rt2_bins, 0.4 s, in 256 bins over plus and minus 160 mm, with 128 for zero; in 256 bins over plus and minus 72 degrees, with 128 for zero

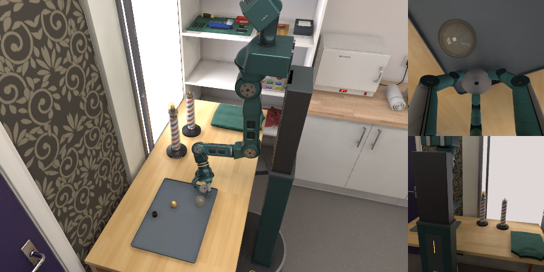R 253 71 45, 0 0 -100, 64 -77 0, 51, tips 0 -33 152, 29 17 152, -30 17 152. Base. Camera -56 1059 1271, 23 -73 -64, -96 -29 -1

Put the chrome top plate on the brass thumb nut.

0 150 83 146 127 128 98 193 128 128 128 128 128 128 128 128 128 128 128 128
